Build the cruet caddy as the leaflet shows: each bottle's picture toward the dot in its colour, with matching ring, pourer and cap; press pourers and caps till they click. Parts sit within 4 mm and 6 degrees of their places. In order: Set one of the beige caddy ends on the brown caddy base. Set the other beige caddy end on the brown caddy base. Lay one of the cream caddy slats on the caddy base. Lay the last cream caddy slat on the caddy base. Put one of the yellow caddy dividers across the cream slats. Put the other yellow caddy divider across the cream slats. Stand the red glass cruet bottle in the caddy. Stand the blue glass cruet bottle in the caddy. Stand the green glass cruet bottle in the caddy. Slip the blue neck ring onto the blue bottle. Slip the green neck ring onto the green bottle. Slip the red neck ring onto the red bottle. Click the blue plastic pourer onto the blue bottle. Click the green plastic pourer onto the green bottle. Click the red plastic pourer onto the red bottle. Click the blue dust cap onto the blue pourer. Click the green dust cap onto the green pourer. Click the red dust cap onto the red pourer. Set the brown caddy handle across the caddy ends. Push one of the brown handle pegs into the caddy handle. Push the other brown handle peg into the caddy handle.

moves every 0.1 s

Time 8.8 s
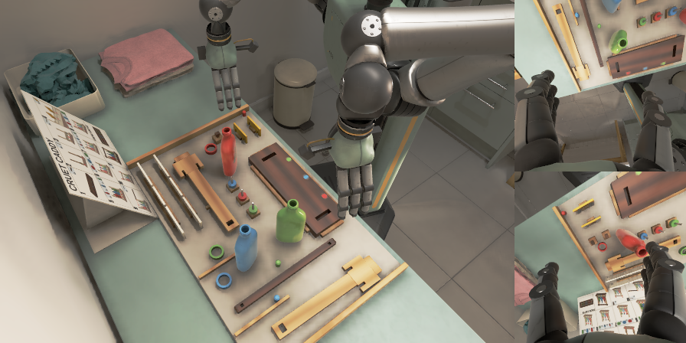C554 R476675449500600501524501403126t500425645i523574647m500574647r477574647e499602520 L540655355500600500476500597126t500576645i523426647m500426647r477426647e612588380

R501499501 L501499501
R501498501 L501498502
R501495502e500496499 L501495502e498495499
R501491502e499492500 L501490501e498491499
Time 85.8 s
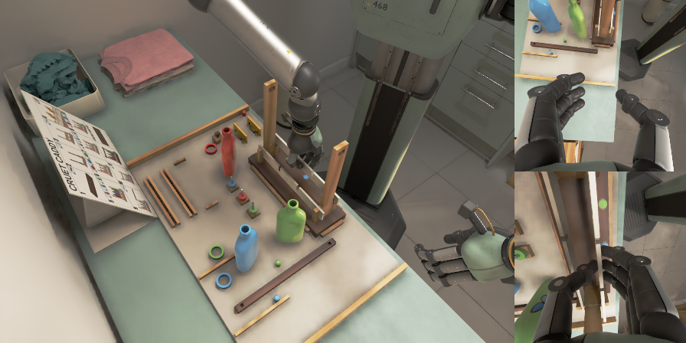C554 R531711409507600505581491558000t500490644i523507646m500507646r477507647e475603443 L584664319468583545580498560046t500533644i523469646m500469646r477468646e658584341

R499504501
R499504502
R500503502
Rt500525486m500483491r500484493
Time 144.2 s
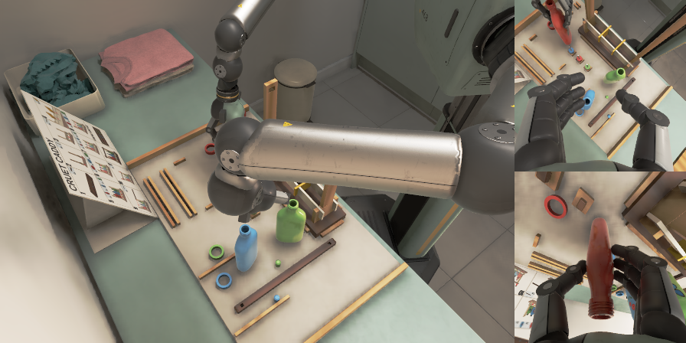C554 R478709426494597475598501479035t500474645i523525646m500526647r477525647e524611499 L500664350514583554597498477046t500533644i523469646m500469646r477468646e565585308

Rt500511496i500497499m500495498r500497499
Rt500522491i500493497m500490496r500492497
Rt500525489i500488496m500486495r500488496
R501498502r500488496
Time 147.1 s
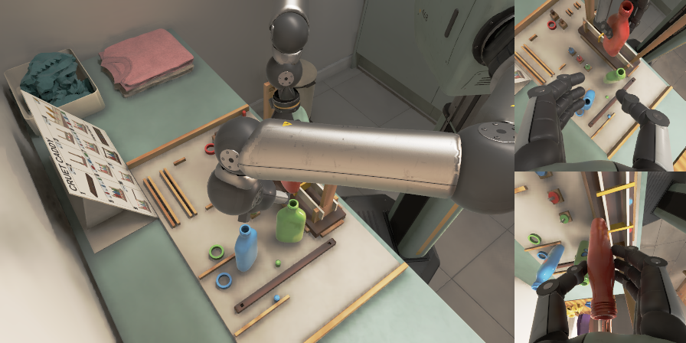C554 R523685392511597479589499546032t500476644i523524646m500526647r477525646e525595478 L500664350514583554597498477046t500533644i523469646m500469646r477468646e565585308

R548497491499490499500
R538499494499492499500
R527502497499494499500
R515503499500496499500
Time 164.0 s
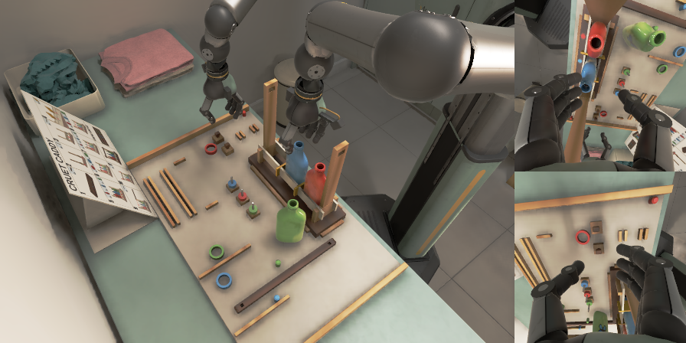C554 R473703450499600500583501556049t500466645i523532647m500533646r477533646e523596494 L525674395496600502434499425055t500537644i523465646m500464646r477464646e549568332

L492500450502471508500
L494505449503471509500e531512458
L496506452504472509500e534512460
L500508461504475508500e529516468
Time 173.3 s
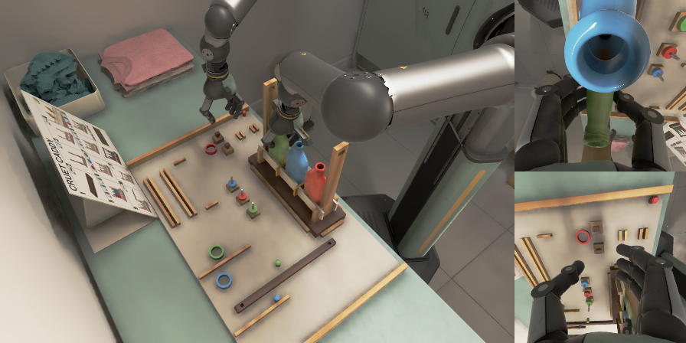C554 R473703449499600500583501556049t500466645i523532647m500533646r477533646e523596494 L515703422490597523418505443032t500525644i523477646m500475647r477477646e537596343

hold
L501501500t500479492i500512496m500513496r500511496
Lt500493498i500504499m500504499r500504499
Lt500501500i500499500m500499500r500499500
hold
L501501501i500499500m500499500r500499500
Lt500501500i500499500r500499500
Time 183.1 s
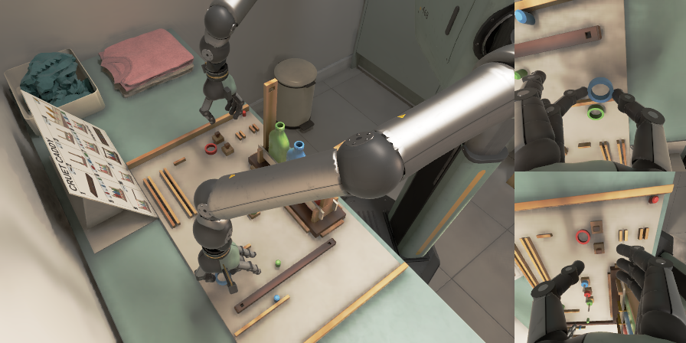C554 R473703449499600500583501556049t500466645i523532647m500533646r477533646e523596494 L478726331499600501407500465035t500527645i523416642m500474647r477413641e543614331

L502492501
L502485502
L505475505
L510468510
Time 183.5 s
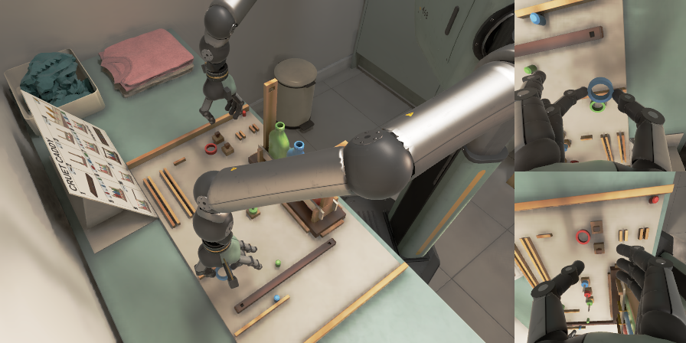C554 R473703449499600500583501556049t500466645i523532647m500533646r477533646e523596494 L478720332499600501407500464035t500527645i523416642m500474647r477413641e544609328

L514462518499501500500
L520461526
L525461533m500509498
L527464538t500494498i500501501m500511497r500496497
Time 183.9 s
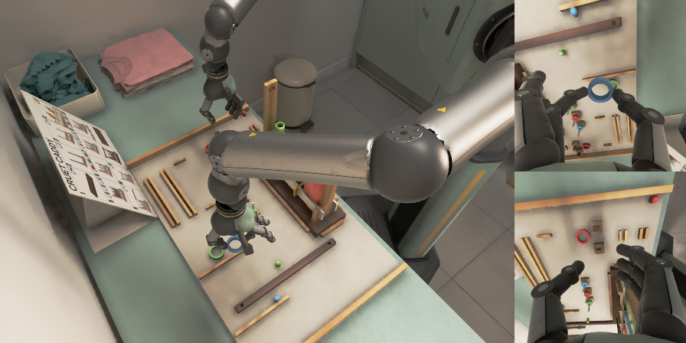C554 R473703449499600500583501556049t500466645i523532647m500533646r477533646e523596494 L488702345499600501406499465035t500527645i523416642m500475647r477413641e550599320

L528467542t500492498i500503502m500513496r500497498
L529469544t500491498i500504502m500514496e500484502
L530472544t500490497i500504502m500515495r500497498e497478507
L531475546t500489497m500517495e495479510
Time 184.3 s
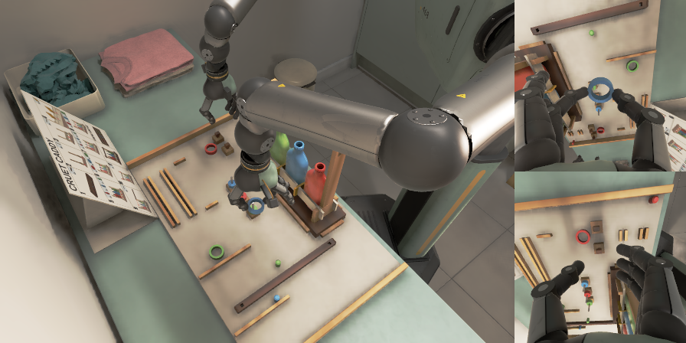C554 R473703449499600500583500556049t500466645i523532647m500533646r477533646e523596494 L498690362499600501406500465034t500527645i523420644m500475646r477413641e551590319

L531479546500500500500i500502501e492481515
L532482548r500498499e490479520
L532484549500500499500e487483524
L533487548t500490498m500515496e486489525
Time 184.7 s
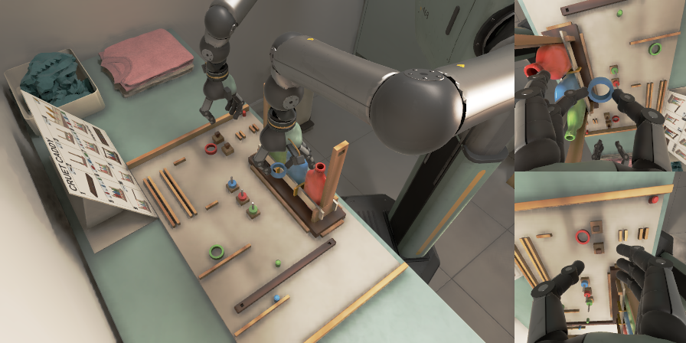C554 R473703449499600500583501556049t500466645i523532647m500533646r477533646e523596494 L514681385500600501406500465034t500527645i523421645m500475646r477412641e548581326

L532491546t500492498i500501501m500513496e486485529
L530495542t500490498m500515496e487486530
L524498534500500500500t500489497i500501500m500517495
L518501525t500491498m500514496
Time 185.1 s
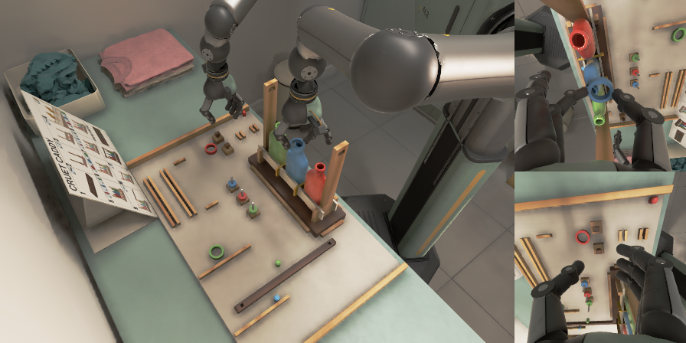C554 R473703449499600500583501556049t500466645i523532647m500533646r477533646e523596494 L525680402500600500406500465034t500527645i523423645m500475646r477411640e543576338

L510503514t500494499m500509498
L505503506t500496499i500497499m500507498r500499499
L502502501i500495498r500498498
Li500495498
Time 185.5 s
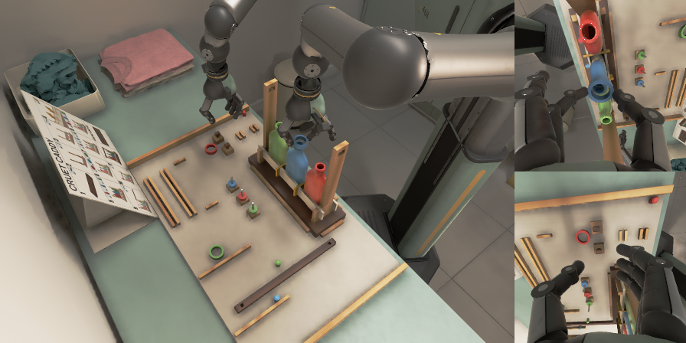C554 R473703449499600500583501556049t500466645i523532647m500533646r477533646e523596494 L527681405501600500406501465035t500527645i523419644m500475647r477411640e541577341

Lr500501500
Li500498499r500504502
hold
Li500498499r500504502
hold
L500500500
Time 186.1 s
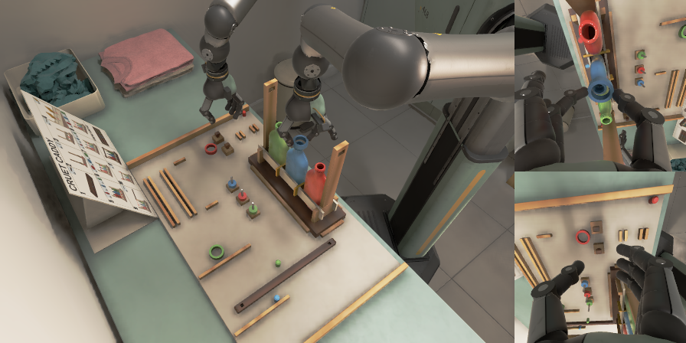C554 R473703449499600500583501556049t500466645i523532647m500533646r477533646e523596494 L527681405501600500406501465035t500527645i523416642m500475646r477416642e541577341

hold
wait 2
L501499501
L501499503
L501499505500500499500
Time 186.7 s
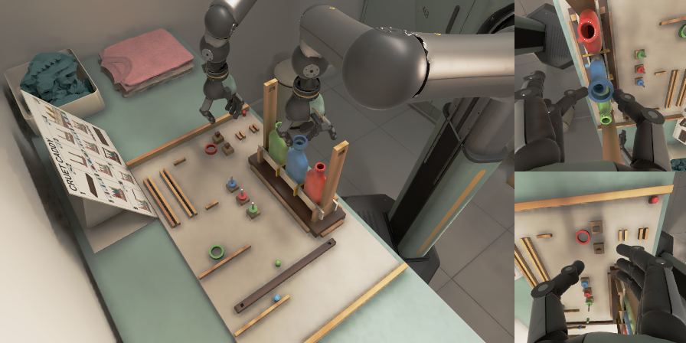C554 R473703449499600500583501556049t500466645i523532647m500533646r477533646e523596494 L527681405501600500406501465035t500527645i523416642m500475646r477416642e541577341

L501500506
L501501504
L501502502500499500500
L502503501
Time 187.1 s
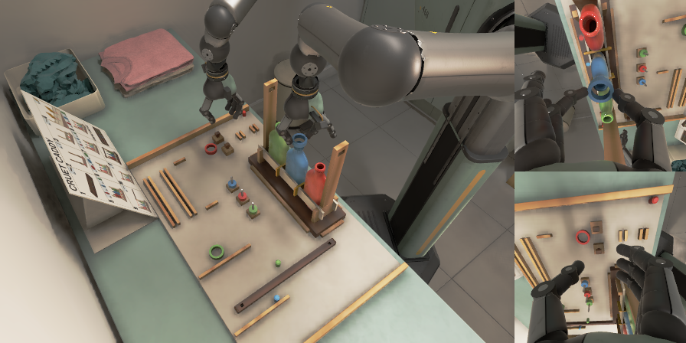C554 R473703449499600500583501556049t500466645i523532647m500533646r477533646e523596494 L526682407502600500407502464035t500527645i523416642m500475646r477416642e540578343

L502504500
L501504500
L501504500
L501504500
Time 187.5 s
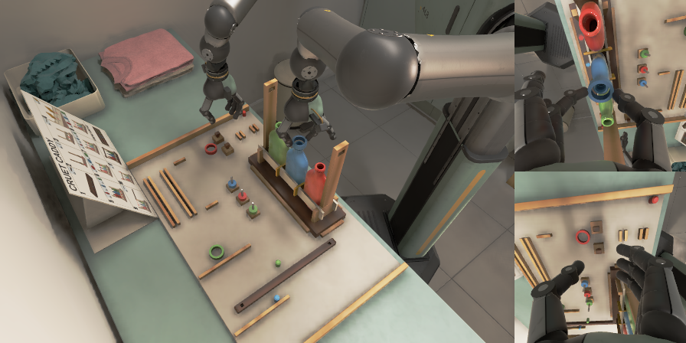C554 R473703449499600500583501556049t500466645i523532647m500533646r477533646e523596494 L527684407502600500407502464035t500527645i523416642m500475646r477416642e539579343

L501504501
L501504501
L502504500
L502504500
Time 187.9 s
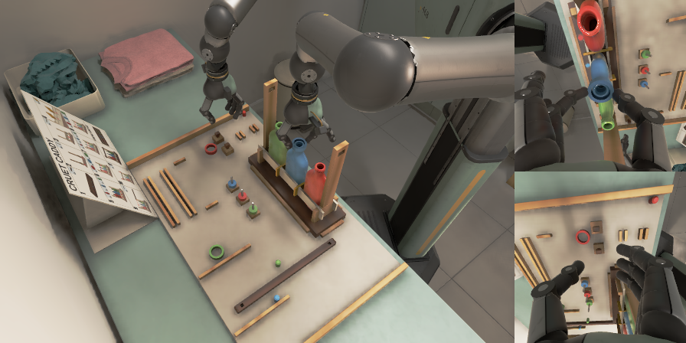C554 R473703449499600500583501556049t500466645i523532647m500533646r477533646e523596494 L527686407502600500407502464035t500527645i523416642m500475646r477416642e539581343

L501504501
L501504501
L501504500
L501504500
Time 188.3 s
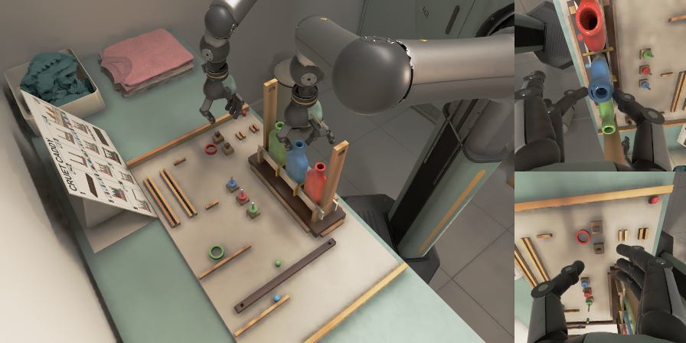C554 R473703449499600500583501556049t500466645i523532647m500533646r477533646e523596494 L527688407502600500407502464035t500527645i523416642m500475646r477416642e538582343

L501504500
L501503500
hold
hold
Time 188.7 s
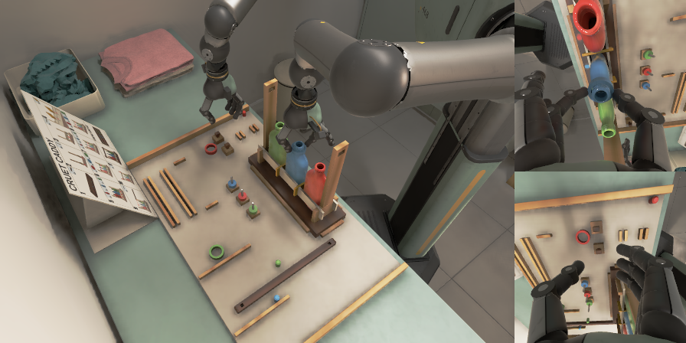C554 R473703449499600500583501556049t500466645i523532647m500533646r477533646e523596494 L527690407502600500407502464035t500527645i523416642m500475646r477416642e538583344

hold
L502500501t500497499m500504499
Lt500501500m500501500
L501500500m500499500
Lt500501500
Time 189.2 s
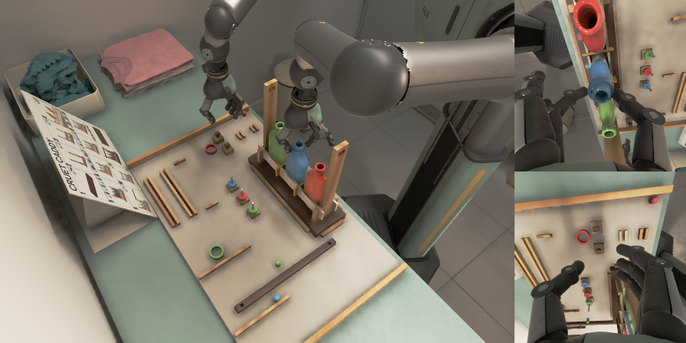C554 R473703449499600500583501556049t500466645i523532647m500533646r477533646e523596494 L527690407502600500407502464037t500529645i523416642m500474647r477416642e538584344

Lt500501500m500499500
Lm500499500
Lt500505500i500499499m500495500r500499499
Lt500506500i500491494m500494500r500491494
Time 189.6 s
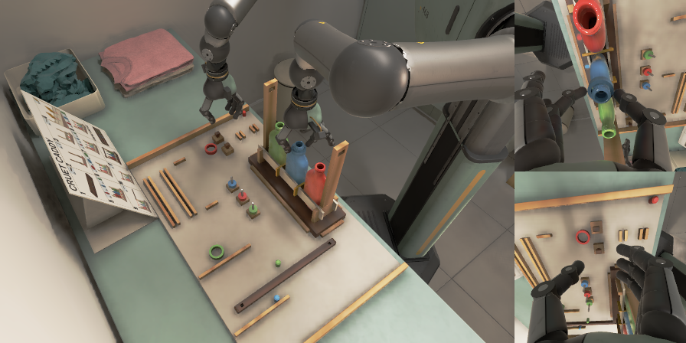C554 R473703449499600500583501556049t500466645i523532647m500533646r477533646e523596494 L527690407502600500407502464040t500530645i523416642m500472647r477416642e538584344

L501495500i500487491r500486491
L501490500i500486490r500487491
L501482500i500490493r500490493
L500475498m500499500
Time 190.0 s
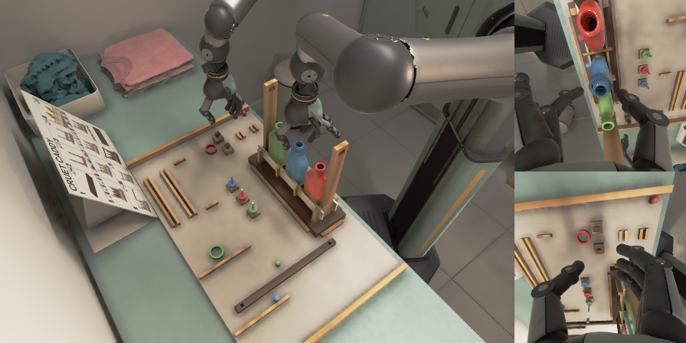C554 R473703449499600500583501556049t500466645i523532647m500533646r477533646e523596494 L526684407501600500407502464050t500535645i523400631m500467647r477400631e539581343

L494473494t500504500i500497497m500496500r500496497
L488476488e509484490
L478484480501499500500i500499499e510490487
L469494473501498500500e508498485
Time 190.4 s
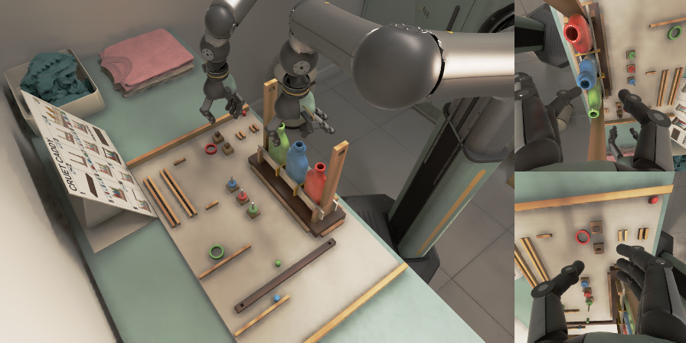C554 R473703450499600500583501556049t500466645i523532647m500533646r477533646e523596494 L519676400501600502407502463056t500538645i523401632m500464647r477397629e543575338

L464503468500498501500i500497498
L462509466500497501500i500496496
L464516464501496501500i500498498
L469521466502495502500
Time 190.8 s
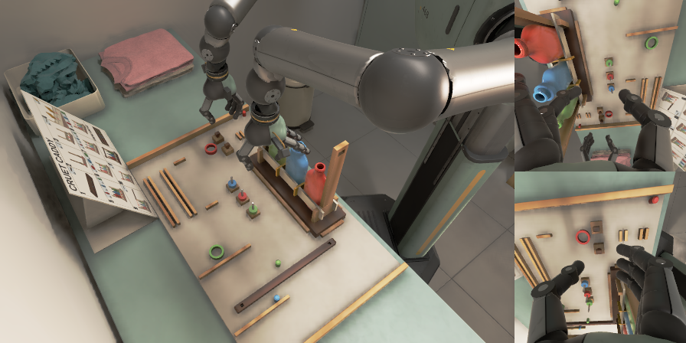C554 R473703449499600500583501556049t500466645i523532647m500533646r477533646e523596494 L502682384500600503409501459057t500538645i523398629m500464647r477397629e545578332

L473527466502494503500
L475533466502492504500
L475536468503490504500
L474537469504489504500e501525492
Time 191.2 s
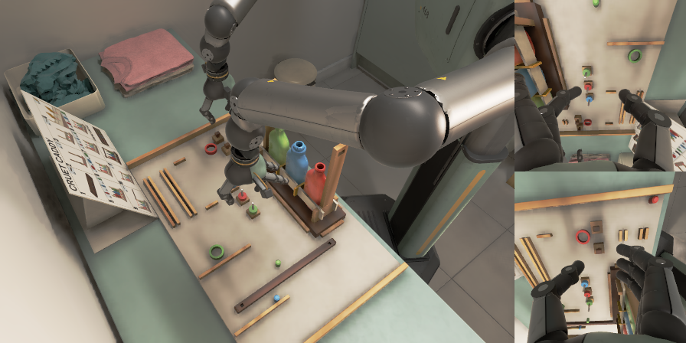C554 R473703449499600500583501556049t500466645i523532647m500533646r477533646e523596494 L490697369495600507415499447057t500538645i523397629m500464647r477397629e546588326

L473537471505488505500e500526495
L472536473506487505500e499530499
L473536476506486505500e498530501
L476535480506486505500
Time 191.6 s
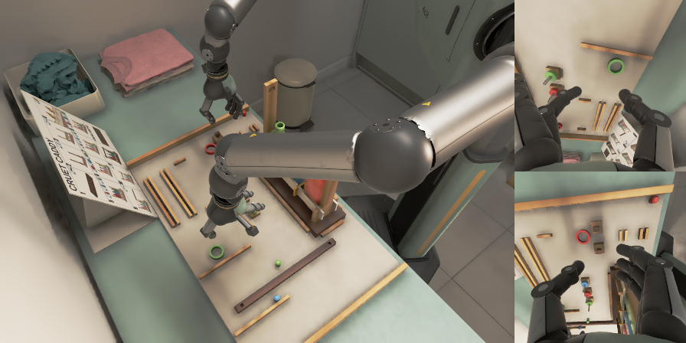C554 R473703449499600500583501556049t500466645i523532647m500533646r477533646e523596494 L477713357487598513427499431057t500538645i523398629m500464647r477397629e546600325

L482530486506488504500
L488524491505491503500
L495515497503494502500
L499508501
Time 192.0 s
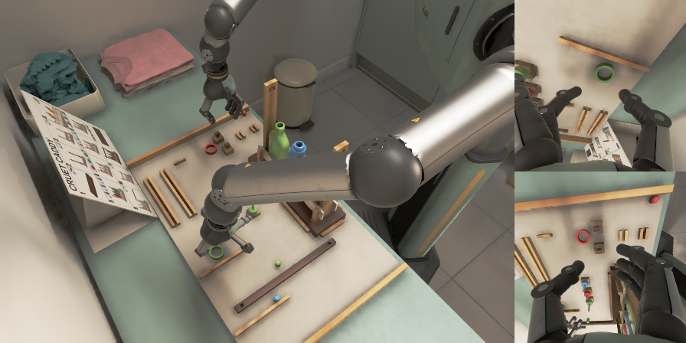C554 R473703449499600500583501556049t500466645i523532647m500533646r477533646e523596494 L473722353483597517436502424057t500538645i523398629m500464647r477397629e546609325

L501502502501498501500
hold
hold
hold
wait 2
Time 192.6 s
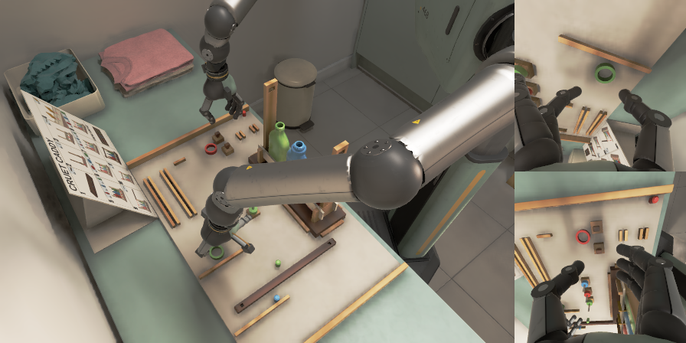C554 R473703449499600500583501556049t500466645i523532647m500533646r477533646e523596494 L472723353482597517437502422057t500538645i523398629m500464647r477397629e547610325

hold
L501498502
hold
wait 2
L501502499t500496500m500504500
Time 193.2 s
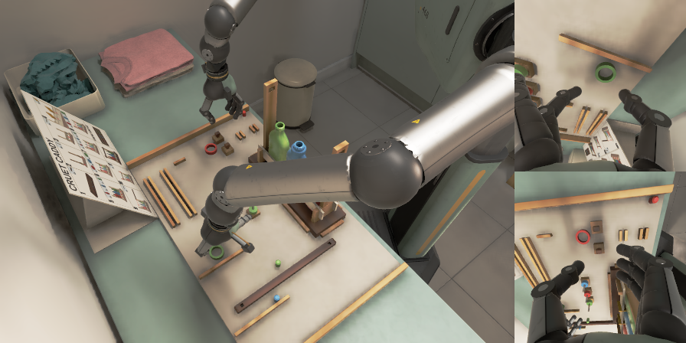C554 R473703449499600500583501556049t500466645i523532647m500533646r477533646e523596494 L472723353482597517437502422057t500538645i523398629m500464647r477397629e547610325

L501507498499500501500t500497500
L500514497t500493499i500504503m500510498r500502502
L500518496t500498500i500499500m500502500r500500499
L501519497499500500500i500499499
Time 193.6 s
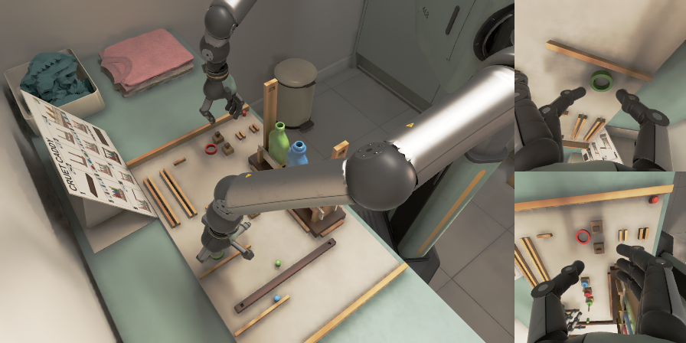C554 R473703449499600500583501556049t500466645i523532647m500533646r477533646e523596494 L472729351481597516437501422045t500534645i523400631m500470646r477398630e546614327

L500516499t500499500m500500501r500499499
L501510500t500495500m500505500
L502505500t500492500m500509500
Lt500490500m500505500
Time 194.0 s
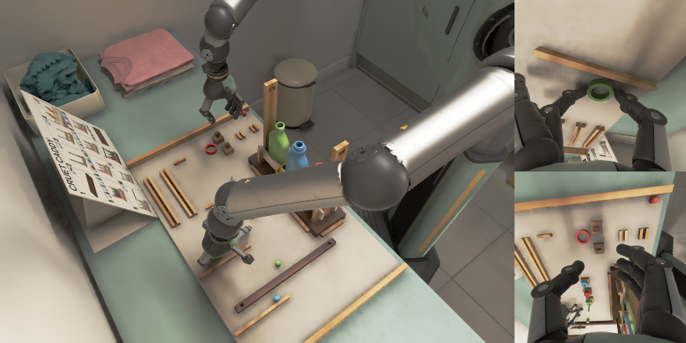C554 R473703449499600500583501556049t500466645i523532647m500533646r477533646e523596494 L472734351481597516437500423039t500529645i523398629m500473647r477399631e546618329

Lt500495500m500505500
L500500500t500499500m500501500
Lt500497499i500501501m500508498r500499499
Lt500493498i500505504m500515496r500502502
L501499501t500490497i500506505m500519494r500506505
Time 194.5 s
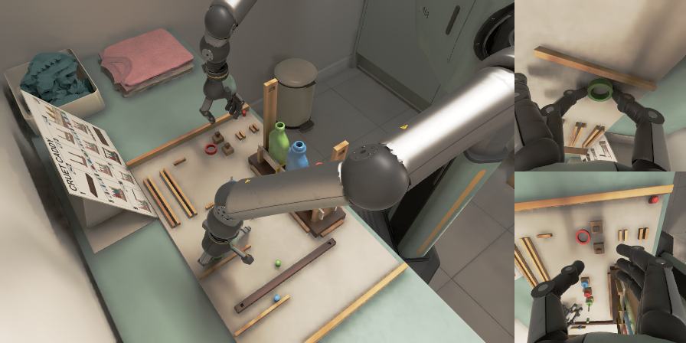C554 R473703449499600500583501556049t500466645i523532647m500533646r477533646e523596494 L472734351481597516437500422034t500526645i523400631m500475646r477400632e545618329

L501495501i500506505r500508506
L501490501t500489497i500506505r500508506
L501484501t500491497i500507505m500514496r500507505
L502481501t500494498i500507505m500509498r500507504
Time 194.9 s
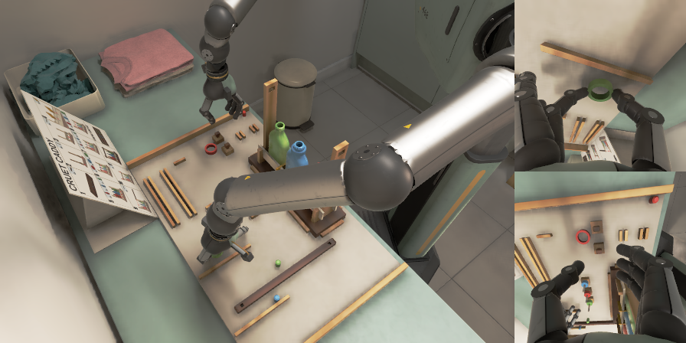C554 R473703449499600500583501556049t500466645i523532647m500533646r477533646e523596494 L472730351481597516437500422034t500526645i523408637m500475646r477410639e546615327

L502483500t500495499i500507504m500507499r500504502
L502487500i500507504r500502501
Lm500508498r500503501
Li500503502r500503502
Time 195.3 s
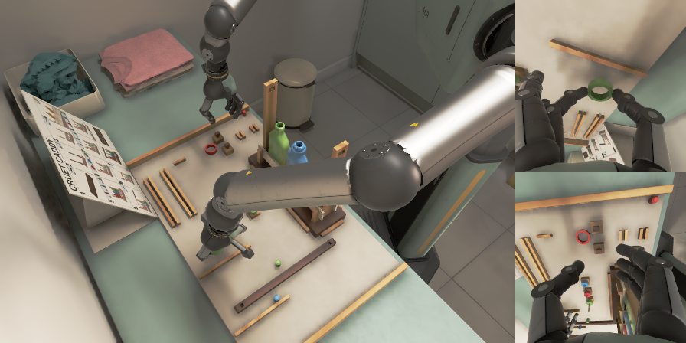C554 R473703449499600500583501556049t500466645i523532647m500533646r477533646e523596494 L472726350481597516437500422034t500527645i523415641m500474647r477415641e547612325

L501499501
hold
L501497501
L501492501
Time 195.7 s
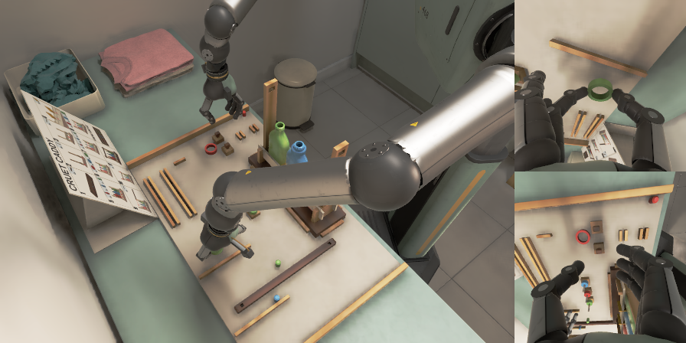C554 R473703449499600500583501556049t500466645i523532647m500533646r477533646e523596494 L472725351481597516437500422034t500527645i523416642m500474647r477416642e547612325

L501485501
L503474502r500499499
L505464505e503477494
L508454511499499500500m500509498r500500499
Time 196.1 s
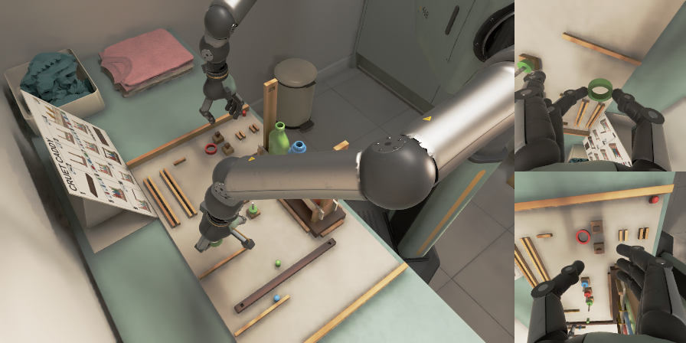C554 R473703449499600500583501556049t500466645i523532647m500533646r477533646e523596494 L472715351481597516437500422034t500527645i523416642m500474647r477416642e548605322

L513451517499498500500
L517450524500497500500r500501500
L520451530500497500500t500493498i500502501m500511497r500502501
L521452533500497500500t500492498i500503501m500513497r500503502e503475500
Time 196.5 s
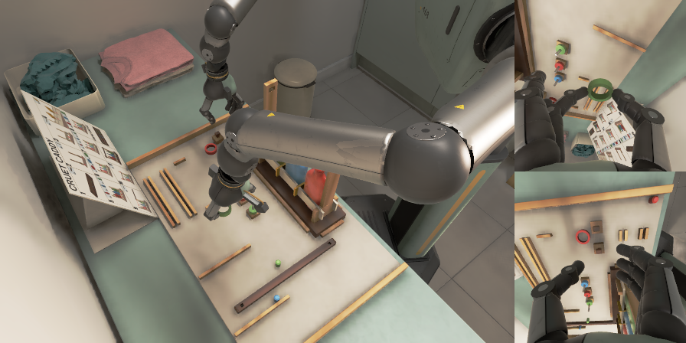C554 R473703449499600500583501556049t500466645i523532647m500533646r477533646e523596494 L479694361479597515440500420034t500527645i523416642m500475647r477417642e553594317

L522452534500496499500t500491498i500503502m500514496r500504502
L524453535500496499500t500490497i500504502m500516495r500504502
L526455536500496500500t500489497m500517495
L527457536500496500500i500502501r500502501
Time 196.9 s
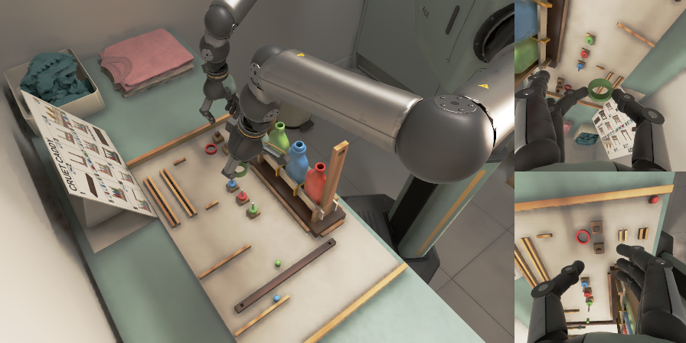C554 R473703449499600500583501556049t500466645i523532647m500533646r477533646e523596494 L490672378479597514446500416033t500526645i523421645m500475647r477421644e555584317

L528458537500496499500i500502500e496476513
L529461538500496499500e495476516
L529464540500496500500e495472520
L528473543500496500500e492470528
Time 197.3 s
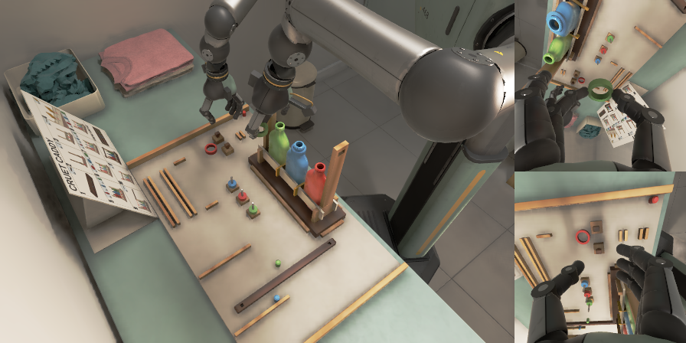C554 R473703449499600500583500556049t500466645i523532647m500533646r477533646e523596494 L501657393478597513450500413033t500526645i523423645m500475647r477422645e554572323

L527482547500496500500t500491498m500514496r500501501e488476532
L525494549501496499500t500490497m500516495e483488535
L522506547501497499500t500489497m500517495
L517520539501498500500
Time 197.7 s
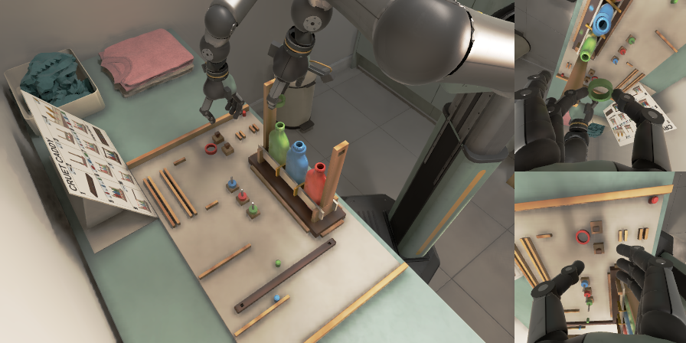C554 R473703449499600500583501556049t500466645i523532647m500533646r477533646e523596494 L513655416478597512456501410033t500526645i523423645m500475647r477422645e547565338

L512532528501498500500
L508541516501498500500
L504545506t500492498m500512497
L501539501t500491498m500513496e490523507
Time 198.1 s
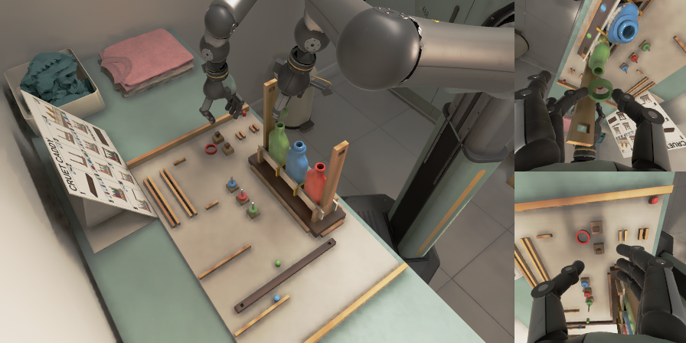C554 R473703450499600500583501556049t500466645i523532647m500533646r477533646e523596494 L515671422478597511458501409033t500526645i523423645m500475647r477422645e540575346

L501530500t500490497m500515495e492524504
L502518501t500489497m500517495e495519499
L502510500t500491498m500514496e498511499
L501503500t500494499m500509498e499505500
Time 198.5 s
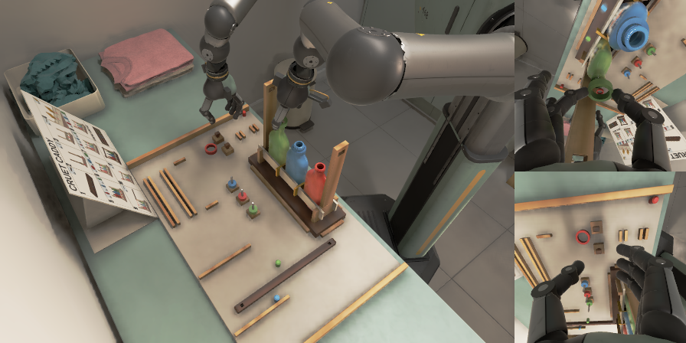C554 R473703449499600500583501556049t500466645i523532647m500533646r477533646e523596494 L515681422478597511458501409034t500527645i523423645m500475647r477422645e537582347

Lt500495499i500498499m500507498r500498499
L501499500500499500500i500496499r500496498
Li500495498r500495497
Li500496498m500508498r500496498
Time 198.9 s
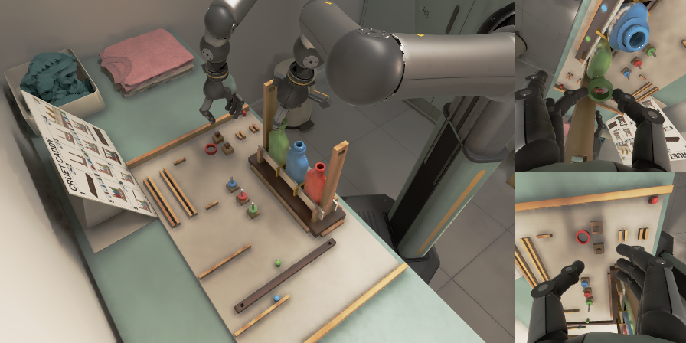C554 R473703449499600500583501556049t500466645i523532647m500533646r477533646e523596494 L515681421478597511459501409034t500527645i523418643m500475647r477419643e537582347

hold
hold
Li500499500r500499499
L501500499
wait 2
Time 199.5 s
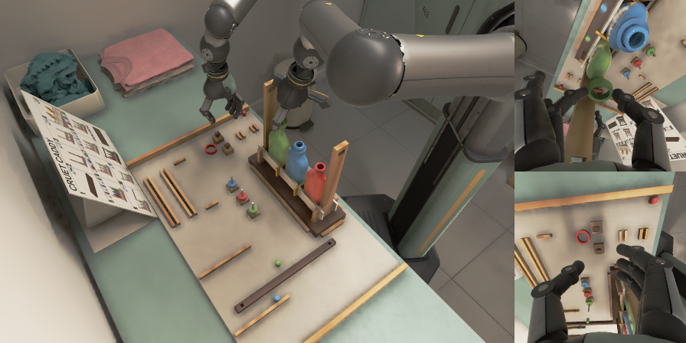C554 R473703449499600500583501556049t500466645i523532647m500533646r477533646e523596494 L515681421478597511459501409034t500527645i523416642m500475647r477416642e537582347

hold
L502499501
L503501502
L504502503500499499500
L504502503
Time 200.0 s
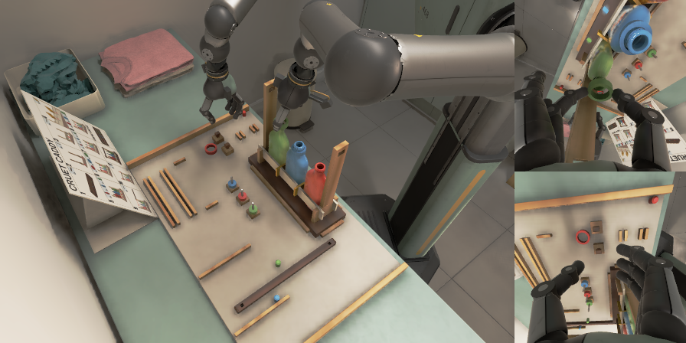C554 R473703449499600500583501556049t500466645i523532647m500533646r477533646e523596494 L516682422479597511460502408034t500527645i523416642m500475647r477416642e537583348

L503502502
L502503501501500500500
L501504500
L501504500
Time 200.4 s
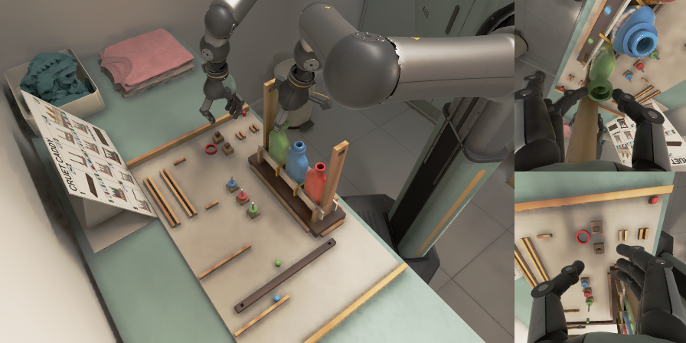C554 R473703449499600500583501556049t500466645i523532647m500533646r477533646e523596494 L516683422479597512460502408034t500527645i523416642m500475647r477416642e536584348

L501504500
L502505500
L502505500
L501504500
